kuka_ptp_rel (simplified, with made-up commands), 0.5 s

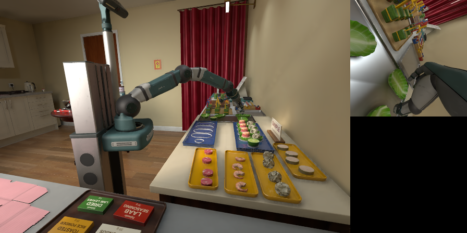R joints -31 59 51 23 -44, 753 404 48, 46 -21 -86, 42 91 0, 46, tips 15 5 124, 15 89 125, 6 44 75. Torso joints 519. Base. Camera 297 -801 314, -2 97 -23, 100 1 -4

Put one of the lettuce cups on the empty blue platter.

PTP_REL {A1 1.79, A2 0.78, A3 -4.52, A4 9.86, A5 18.32}
